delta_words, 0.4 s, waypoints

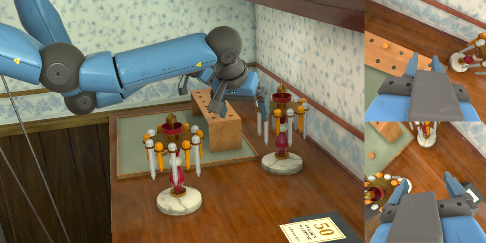R 118 361 963, 22 84 49, 91 0 -41, 94. L 105 430 1391, 69 67 29, 39 0 -92, 36. Base. Camera 637, -3 36 93, 100 8 0

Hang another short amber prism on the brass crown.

R right 0 L left 36 down 39 away 133 ccw 11 B500500500
